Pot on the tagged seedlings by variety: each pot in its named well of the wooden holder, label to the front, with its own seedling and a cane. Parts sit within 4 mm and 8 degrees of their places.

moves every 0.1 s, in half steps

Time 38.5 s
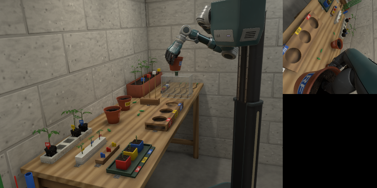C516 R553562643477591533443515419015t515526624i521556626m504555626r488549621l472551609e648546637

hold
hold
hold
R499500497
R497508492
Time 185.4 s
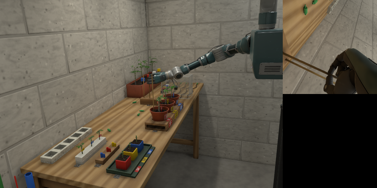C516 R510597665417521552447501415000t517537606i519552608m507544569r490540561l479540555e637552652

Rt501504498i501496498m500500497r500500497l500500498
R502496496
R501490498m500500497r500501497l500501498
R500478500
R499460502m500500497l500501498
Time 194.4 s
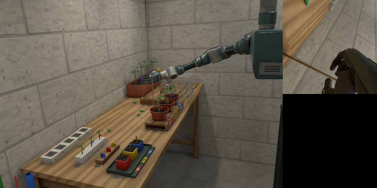C516 R501597669417521552447501415011t517529607i518565608m507544574r490540565l479539559e628553648

R494498504
R501498498500500500500
hold
hold
Rt500503500i500497500
Rt500505500i500495500
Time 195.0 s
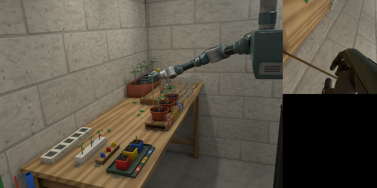C516 R500597670417521552447501415010t517529607i518565608m507544574r490540565l479539559e626553647

hold
Ri500495500
Ri500495500
Rt500501500i500495500
Rt500502500i500495500
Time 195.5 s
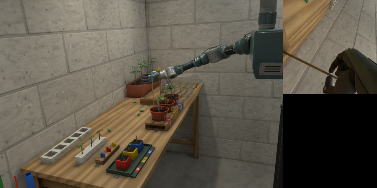C516 R500597670417521552447501415001t517534607i518557608m507544574r490540565l479539559e626553647

Rt501503500i501495500
Rt500503500i500495500
Rt500503500
Rt500501498i500498498m500500499
Rt501503497i501496497m500500497r500501498l500501498
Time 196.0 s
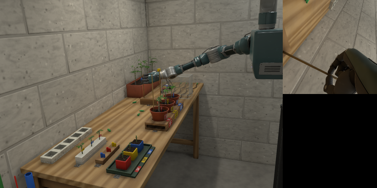C516 R500597670417521552447501415000t517536607i519553608m507544574r490540565l479539559e626553647

Ri501496497r500500497l501500497
Rt501505498i501495498m500500497l501500497
Rt500505498m500500497r500500497l501500497
Rm500500497r500500497
Ri501496497m500500497l500500498
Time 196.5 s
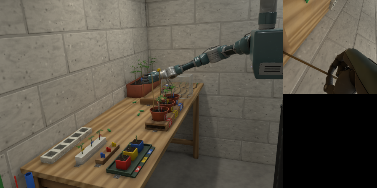C516 R500597670417521552447501415000t518537606i519552608m507544569r491540561l479539555e626553647

R501496498m500500497r500500497l500500498
R501488498
R499476497m500500497r499501497l500501498
R496460498
R496444500m500500497
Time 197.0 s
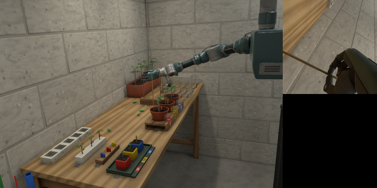C516 R499591670417520552447501415000t518537606i520552608m507544565r490541557l479540552e626550648

R500424500m500501498r500501499l500501499
R506414492500498500500
R519420480
R531436464r500502499l500501499
R549458446
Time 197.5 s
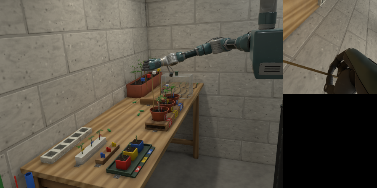C516 R503572666417520552447501415000t517537606i520552608m507545563r490543556l478542551e633539653

R563472431
R571482423
R572482422
R573484420
R572484422
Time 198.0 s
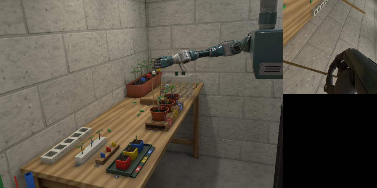C516 R523567645417521552447501415000t517537606i520552608m507545563r490543556l478542551e653546657

R569488427
R564496433
R553514446
R542528460
R528528476
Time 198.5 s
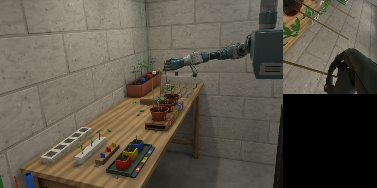C516 R537570632417520552447501415000t517537606i520552608m507545563r490543556l478542551e665552656

R515520487
R505510494
R503504495t502504498
hold
hold
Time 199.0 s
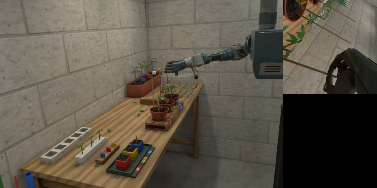C516 R538572631417520552447501415000t518537606i520552608m507545563r490543556l478542551e667553655

R498502499494500504500
R496510500487500509500
R496514503484500510500
R498512504484500510500
R499506502490500506500
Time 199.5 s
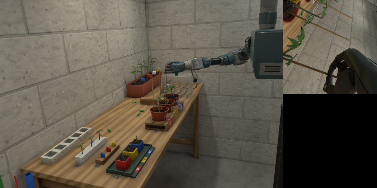C516 R537575632415521549448486416000t518537606i520552608m507545563r490543556l478542551e669561653

hold
R499498497
hold
R502500496
R502504496502500501500
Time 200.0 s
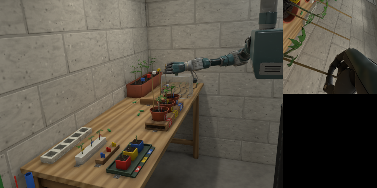C516 R537576632415520549448486416000t518537606i520552608m507545563r490543556l478542551e669563652

R501510494504500500500
R500516496
R500518496
R502516496
R501514498
